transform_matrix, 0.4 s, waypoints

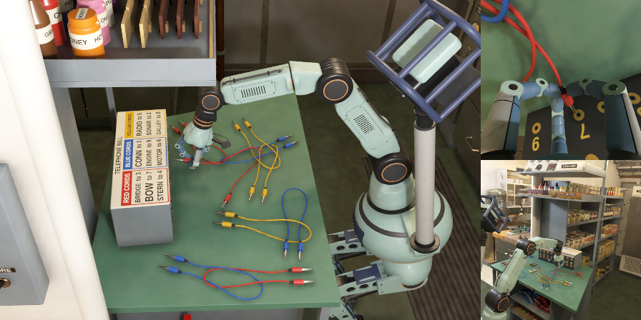R 619 17 22, 28 5 -96, 73 64 24, 7, tips 0 -8 130, 12 10 132, -10 0 130. Base. Camera 521 1277 1112, -4 -76 -65, -100 3 2
matrix: -0.628 0.727 0.277 0.619 0.765 0.643 0.046 0.017 -0.145 0.241 -0.960 0.022; gripper: 0.007; thumb: 0.000 -0.008 0.130; index: 0.012 0.010 0.132; middle: -0.010 0.000 0.130
base: 0.000 0.000 0.000

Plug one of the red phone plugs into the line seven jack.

matrix: -0.660 0.695 0.285 0.622 0.737 0.673 0.066 0.018 -0.146 0.253 -0.956 0.020; gripper: 0.000; thumb: 0.000 0.000 0.124; index: -0.006 -0.003 0.118; middle: 0.004 -0.002 0.119
